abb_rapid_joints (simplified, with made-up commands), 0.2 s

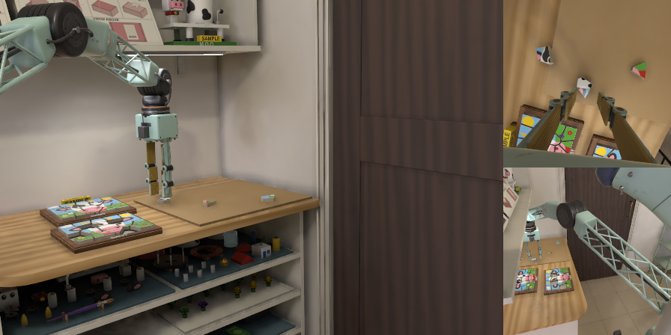R joints -32 63 48 0 70 -154, 916 560 61, -2 -1 -100, 12 -99 1, 56. Torso joints 7. Base. Camera 111 -885 425, 62 76 -18, 77 -64 -3
MoveAbsJ [-32.3,63.3,47.8,-0.1,70.1,-154.3], v10, fine, tool0;
g_MoveTo 55.8;
Set_torso [6.9];
Set_base [0.0,0.0,0.0];

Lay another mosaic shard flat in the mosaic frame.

MoveAbsJ [-32.3,64.9,44.5,0.1,70.3,-155.4], v100, fine, tool0;
Set_base [0.0,0.1,0.0];
